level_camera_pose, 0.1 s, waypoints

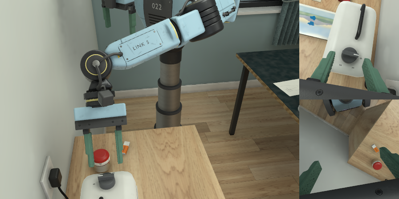R -112 315 901, 0 100 0, 79 0 -61, 110. L -105 437 387, 9 79 -61, -99 1 -14, 52. Camera 713, -1 58 82, 100 2 0
R472579475500600500579500439110 L474609347509579439401501486052

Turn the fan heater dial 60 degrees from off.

L474612345
